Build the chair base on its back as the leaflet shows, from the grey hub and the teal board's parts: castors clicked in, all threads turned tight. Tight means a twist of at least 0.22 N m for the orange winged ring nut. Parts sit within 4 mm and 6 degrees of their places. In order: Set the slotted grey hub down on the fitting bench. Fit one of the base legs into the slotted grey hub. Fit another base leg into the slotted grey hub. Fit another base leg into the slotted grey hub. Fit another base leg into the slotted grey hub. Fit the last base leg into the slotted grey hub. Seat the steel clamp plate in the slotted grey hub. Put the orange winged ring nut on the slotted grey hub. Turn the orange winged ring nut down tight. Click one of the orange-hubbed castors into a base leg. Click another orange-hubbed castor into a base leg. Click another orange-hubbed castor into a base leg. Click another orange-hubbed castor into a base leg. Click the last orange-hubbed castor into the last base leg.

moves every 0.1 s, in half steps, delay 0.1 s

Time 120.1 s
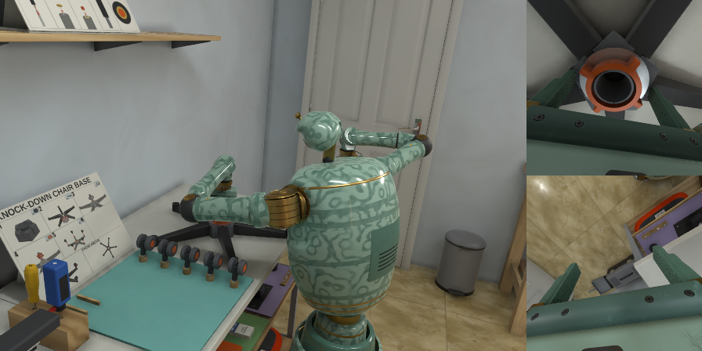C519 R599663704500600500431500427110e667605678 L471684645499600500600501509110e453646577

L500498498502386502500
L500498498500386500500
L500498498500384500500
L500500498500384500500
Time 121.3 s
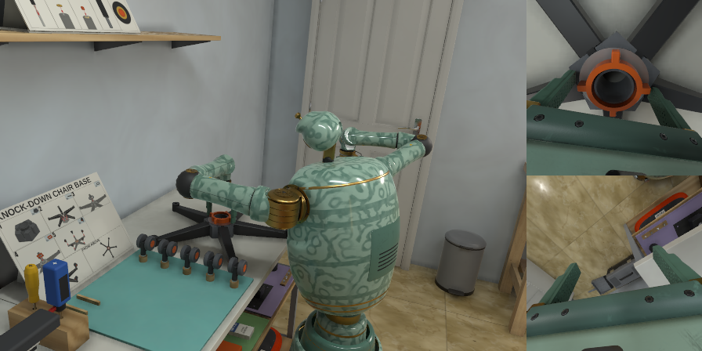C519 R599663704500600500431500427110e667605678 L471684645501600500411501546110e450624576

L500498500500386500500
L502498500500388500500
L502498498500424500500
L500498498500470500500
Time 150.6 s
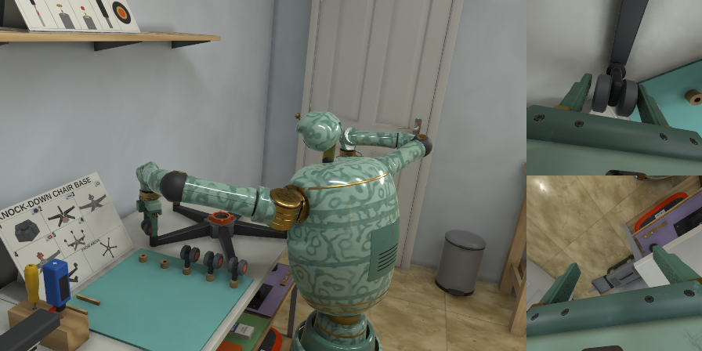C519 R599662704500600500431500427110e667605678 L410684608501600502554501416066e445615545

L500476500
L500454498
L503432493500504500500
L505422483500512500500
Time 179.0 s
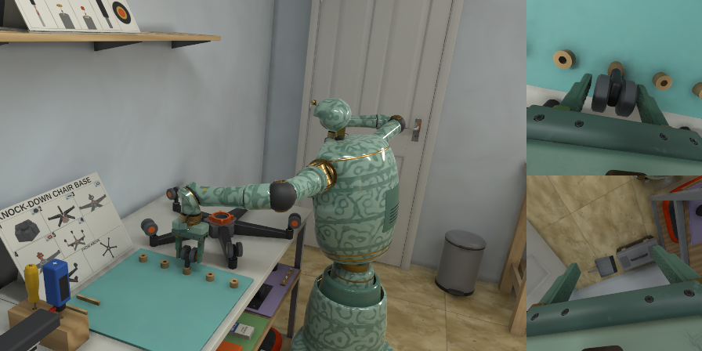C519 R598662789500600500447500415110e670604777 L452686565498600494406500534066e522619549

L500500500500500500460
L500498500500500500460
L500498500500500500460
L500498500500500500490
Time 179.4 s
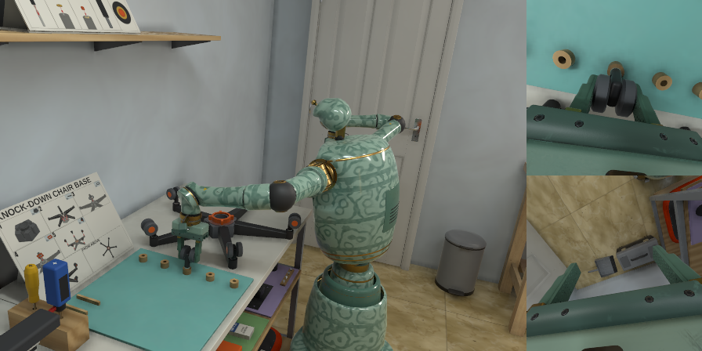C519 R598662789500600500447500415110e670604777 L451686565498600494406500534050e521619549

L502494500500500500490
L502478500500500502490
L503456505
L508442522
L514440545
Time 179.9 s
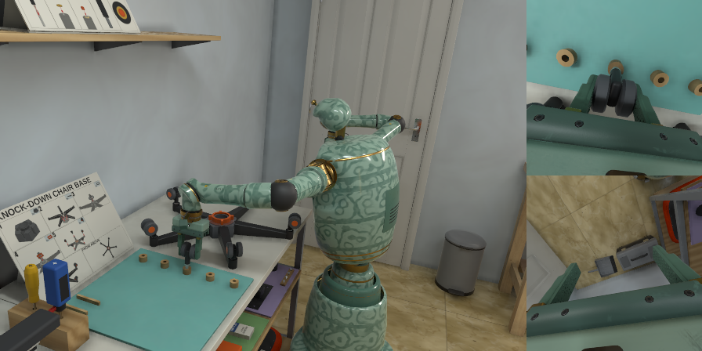C519 R598662789500600500447500415110e670604777 L452681566497600494406499534050e522618549

L521448571502500498500e493504503
L528456595
L532464608
L535470613
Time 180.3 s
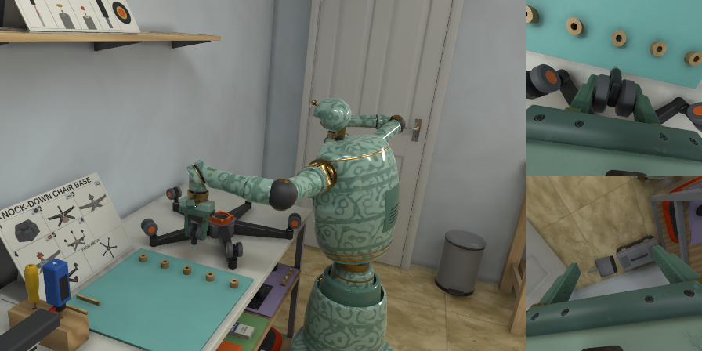C519 R598663789500600500447500415110e670604777 L456670580497600495406499534050e522617549

L536476617
L536480619503502496500
L536484619
L536488619502500498500e426558555
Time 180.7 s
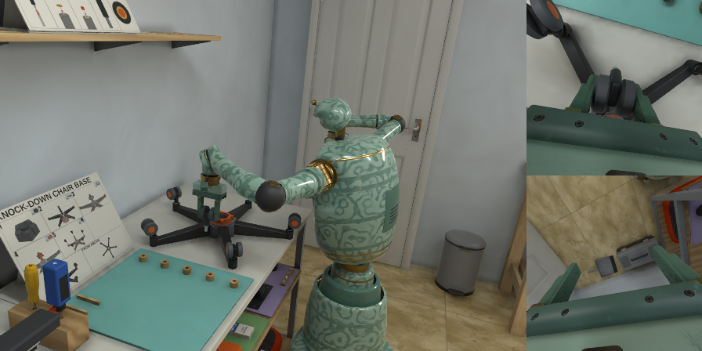C519 R598662789500600500447500415110e670604777 L463664604498600495406500535050e512623554

L538492619
L538494621502500498500e429524574
L538498619502502498500e434500579
L536498617e439480582
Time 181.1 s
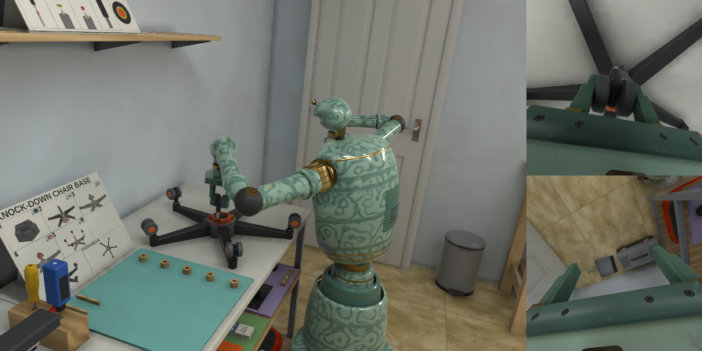C519 R598662789500600500447500415110e670604777 L471662629499600496406500535050e496632568

L538498617e445476585
L538500617504500499500e451480594
L538504619e457490604
L536508619e464500611
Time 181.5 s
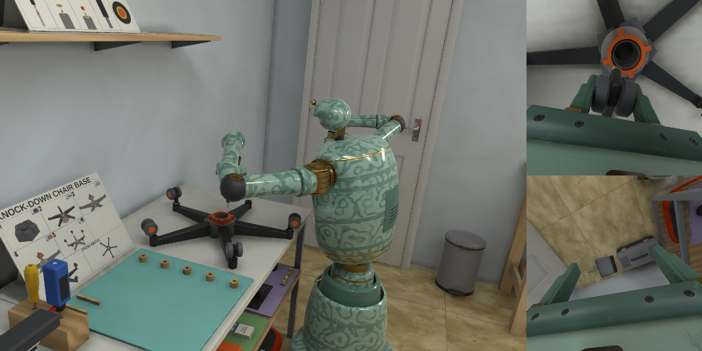C519 R598662789500600500447500415110e670604777 L479662654499600496407500536050e484628587

L536510617e472504613
L538514617504500499500e482508615
L538516617e492512617
L537518615
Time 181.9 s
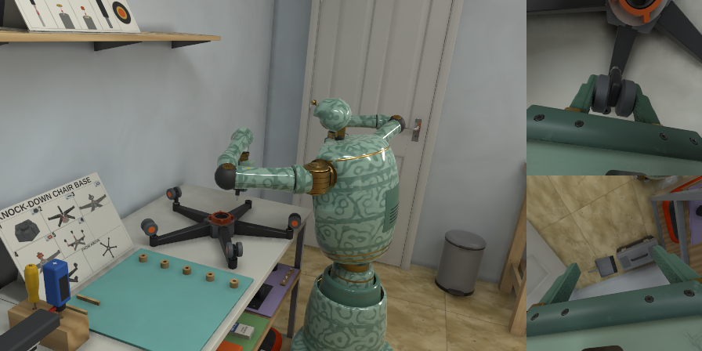C519 R598663789500600500447500415110e670604777 L486665679499600497407501536050e477627612

L534520607504502501500
L531520594
L524520576504500499500
L519522561
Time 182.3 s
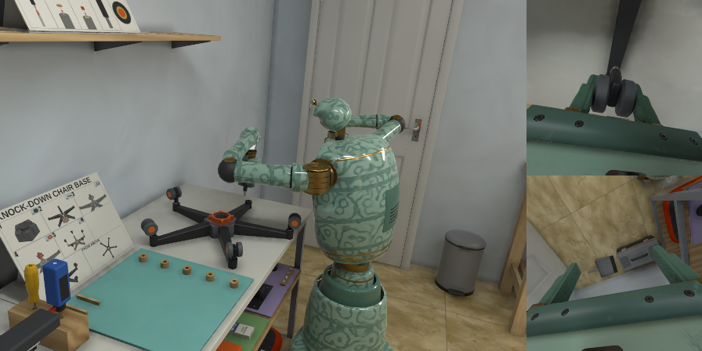C519 R598663789500600500447500415110e670604777 L493668702499600497407500537050e479629634

L511528539e512532535
L506530520
L503520507
hold
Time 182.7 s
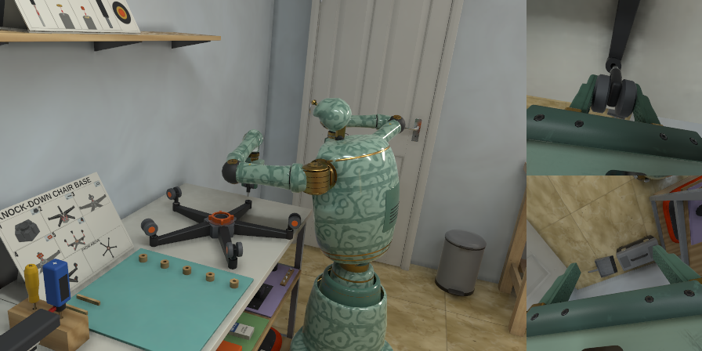C519 R598663789500600500447500415110e670604777 L496674711500600499407500536050e481634643

hold
L504506499
L506514499502500500500
L506516499
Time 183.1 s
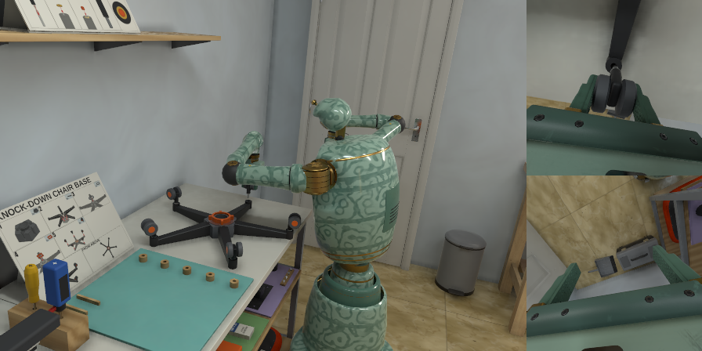C519 R598663789500600500447500415110e670604777 L496675711500600499407500536050e481636643

L504516499
L502518498
L500518500
hold
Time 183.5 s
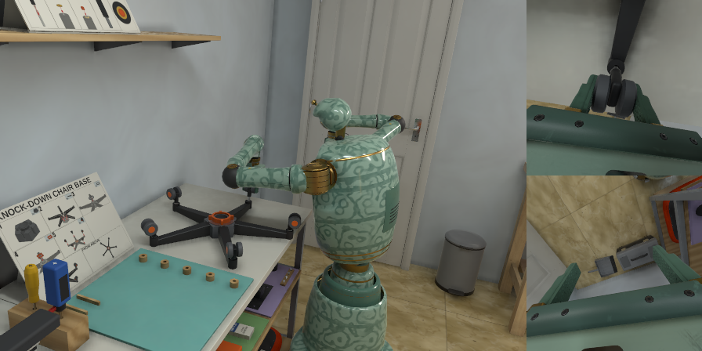C519 R598663789500600500447500415110e670604777 L497679711500600500407500536050e481639642

L500502500
hold
hold
L500508498
L500518498
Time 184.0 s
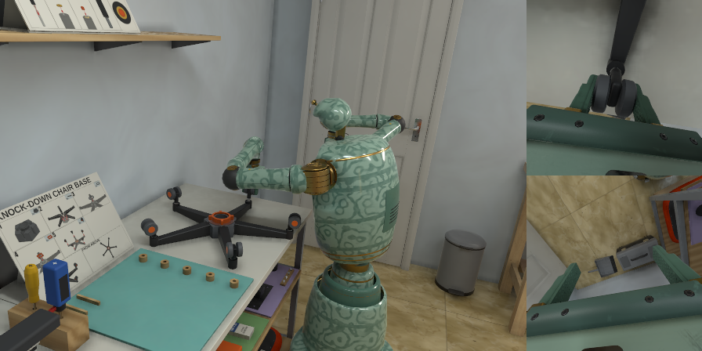C519 R598663789500600500447500415110e670604777 L497681712500600500407500536050e482640642

L502524498
L502524500
L500528500
L500532500
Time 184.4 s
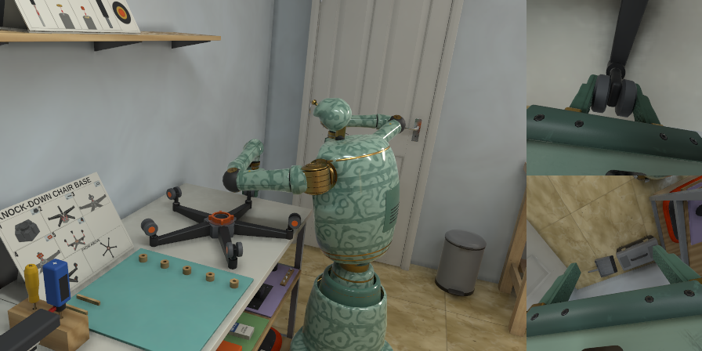C519 R598662789500600500448500415110e670604777 L497684711499600500407499536050e482642642

L500532498
L500530498
L500516498
L500504498
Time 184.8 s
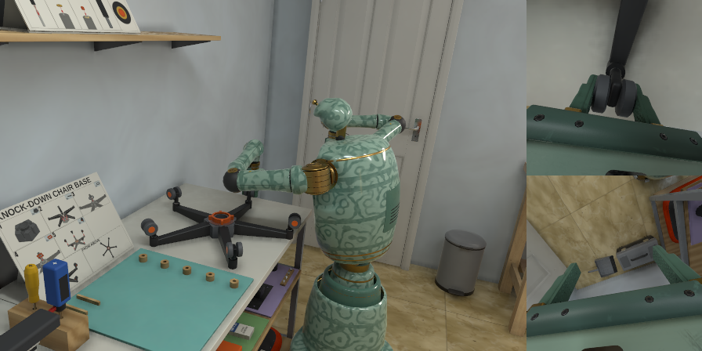C519 R598663789500600500447500415110e670604777 L497684712499600500407499536050e482642642

L502500498e501504504
hold
hold
hold
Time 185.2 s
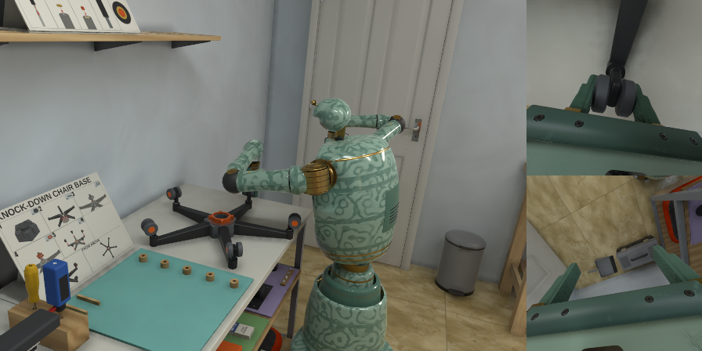C519 R598663789500600500447500415110e670604777 L497684712500600501407500536050e482643642

L500502500498502502516
hold
L500500500498500500500
L500498498
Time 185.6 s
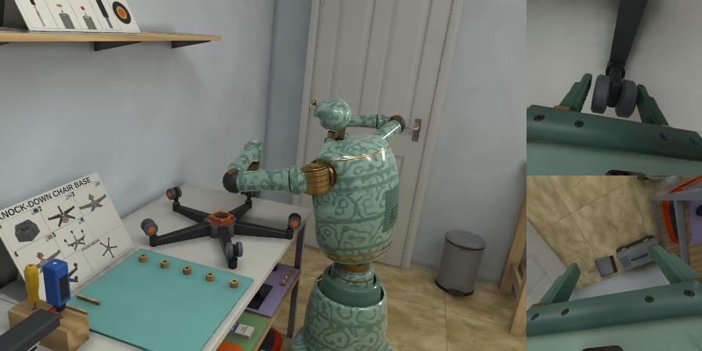C519 R598662789500600500447500415110e670604777 L497684712499600500407500537066e482643642

L500496498
L500480498
L500460500
L502438500
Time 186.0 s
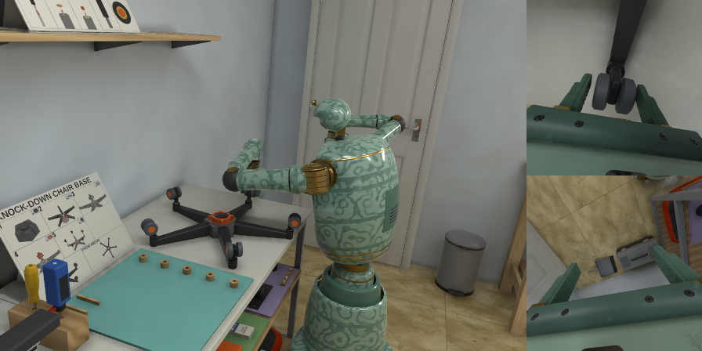C519 R598663789500600500447500415110e670604777 L497681711500600499407500537066e482642642

L505426497
L518424489
L534426482
L552430473e501440494
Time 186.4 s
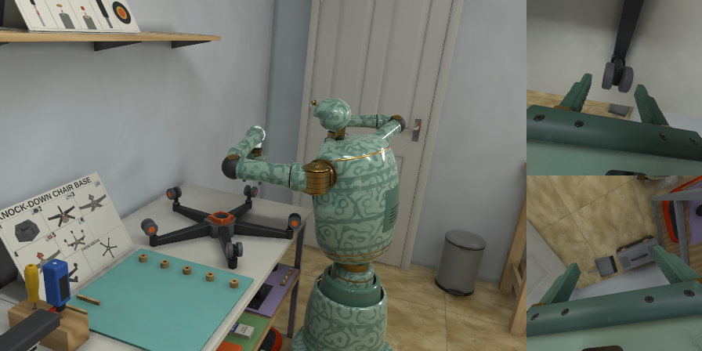C519 R598663789500600500447500415110e670604777 L500666710499600500407500537066e481629643

L568432466e503442494
L581438461
L583444459
L577452462
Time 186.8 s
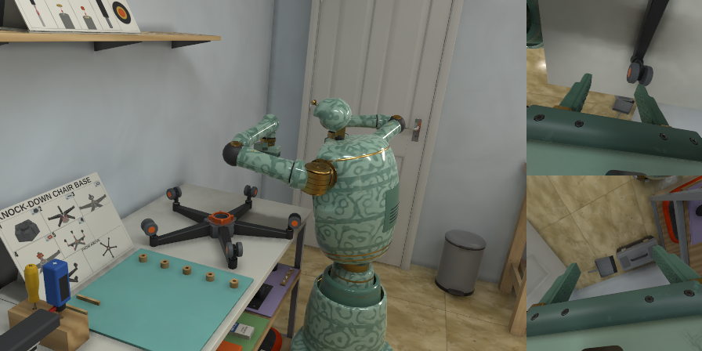C519 R598663789500600500447500415110e670604777 L514652703499600500407499537066e481616641

L565462468
L550472475
L536480483
L520488492
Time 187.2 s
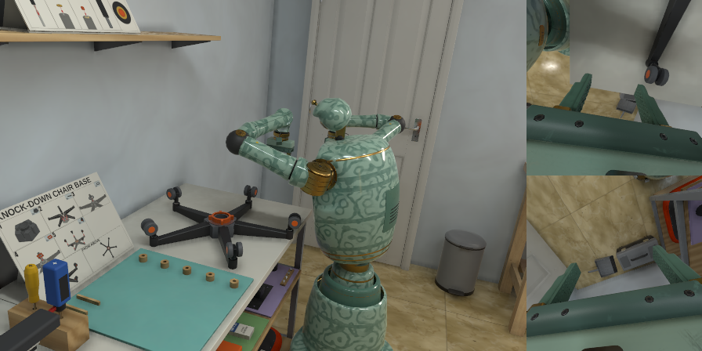C519 R598663789500600500447500415110e670604777 L527645697499600499407499537066e484604641

L507496497
hold
hold
hold
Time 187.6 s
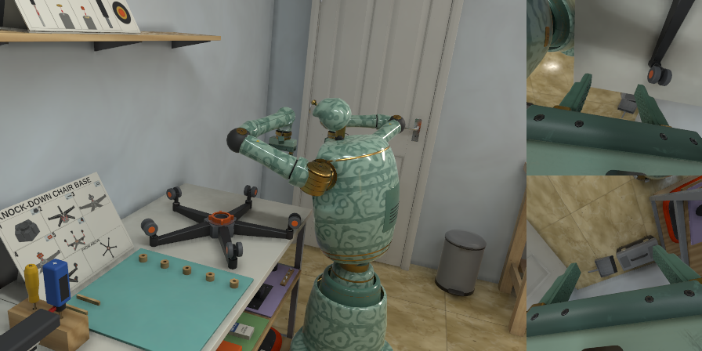C519 R598663789500600500447500415110e670604777 L528644696500600499407500537066e484602641

hold
hold
hold
hold
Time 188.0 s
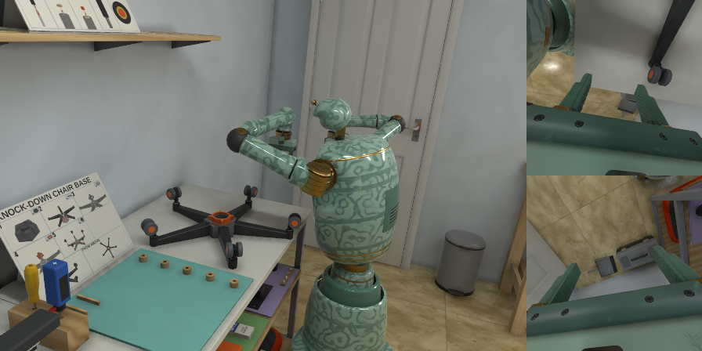C519 R598663789500600500447500415110e670604777 L528644696500600499407500537066e484602641

hold
hold
hold
hold
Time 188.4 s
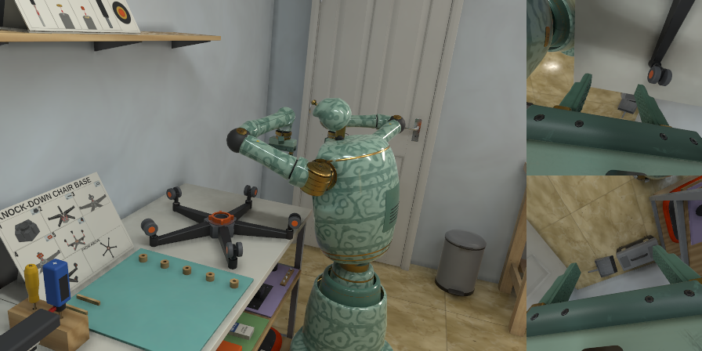C519 R598663789500600500447500415110e670604777 L528644696500600499407500537066e484602641

done
